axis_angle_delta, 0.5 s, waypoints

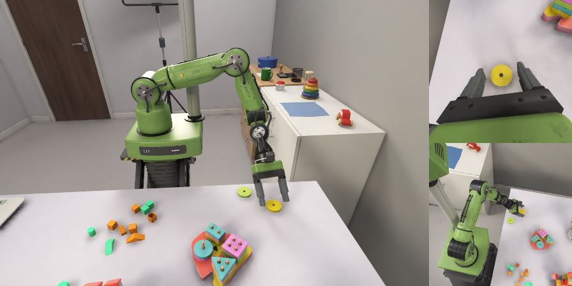R 308 415 29, 68 12 -72, 17 -98 0, 70. Camera 831 215 559, -86 2 -51, 4 100 -3

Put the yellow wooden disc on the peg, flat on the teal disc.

position: 0.2 0.0 -0.9; gripper: 6.2
